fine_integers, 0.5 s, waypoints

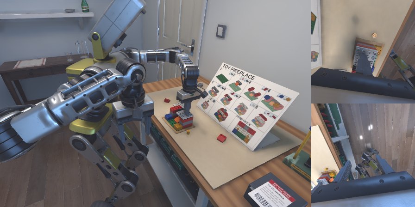R 290 -320 223, 0 0 -100, -77 -64 0, 73. L 438 32 101, 0 0 -100, -77 -64 0, 0. Base. Camera 442 -704 588, -19 83 -52, 97 23 1
28968,-32016,22299,-28469,13277,28,7264,43844,3226,10149,28480,-13258,64,0,0,0,0

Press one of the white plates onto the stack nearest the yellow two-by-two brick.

29077,-31922,22324,-28502,13208,-78,7264,43844,3226,8149,28538,-13208,9,0,-2,-3,-2
